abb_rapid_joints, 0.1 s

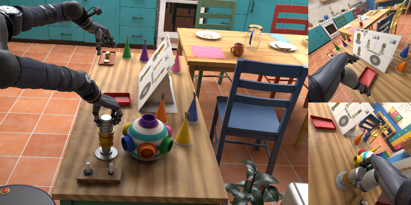R joints 108 30 -124 107 -113 33 -130, 531 -44 952, 0 -1 -100, 74 67 -1, 41, tips 15 19 124, 21 76 125, 4 76 126, -12 69 122, -28 71 110. L joints 80 66 -64 136 56 -115 129, 460 312 1099, 34 -14 -93, -38 -93 0, 96, tips 15 12 123, 21 -106 124, 4 -106 125, -13 -107 122, -28 -104 102. Torso joints 712. Base. Camera 742 -1023 1615, -3 87 -50, 99 8 7
T_ROB_R: MoveAbsJ [107.7,30.2,-124.3,107.3,-113.0,32.7,-129.8], vmax, fine, tool0;
T_ROB_R: g_MoveTo 41.4;
T_ROB_R: Set_thumb [14.8,19.3,124.3];
T_ROB_R: Set_index [21.3,75.5,125.1];
T_ROB_R: Set_middle [4.2,75.9,125.8];
T_ROB_R: Set_ring [-12.4,69.3,121.8];
T_ROB_R: Set_little [-27.5,70.9,109.5];
T_ROB_L: MoveAbsJ [79.7,66.2,-63.8,135.6,55.8,-115.2,128.9], vmax, fine, tool0;
T_ROB_L: g_MoveTo 96.0;
T_ROB_L: Set_thumb [15.0,12.0,123.1];
T_ROB_L: Set_index [21.1,-105.7,124.2];
T_ROB_L: Set_middle [4.0,-106.2,125.3];
T_ROB_L: Set_ring [-12.5,-106.9,121.5];
T_ROB_L: Set_little [-28.1,-104.4,102.2];
Set_torso [712.1];
Set_base [0.0,0.0,0.0];

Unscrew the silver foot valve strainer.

T_ROB_R: MoveAbsJ [107.8,30.3,-124.3,107.2,-112.8,32.7,-129.7], vmax, fine, tool0;
T_ROB_R: g_MoveTo 26.2;
T_ROB_R: Set_thumb [14.0,35.5,120.9];
T_ROB_R: Set_index [20.4,65.8,123.7];
T_ROB_R: Set_middle [3.9,68.1,123.4];
T_ROB_R: Set_ring [-12.4,69.4,121.8];
T_ROB_R: Set_little [-27.4,71.6,109.5];
T_ROB_L: MoveAbsJ [79.7,66.1,-63.8,135.5,55.8,-115.3,129.0], vmax, fine, tool0;
Set_base [0.2,0.0,0.0];
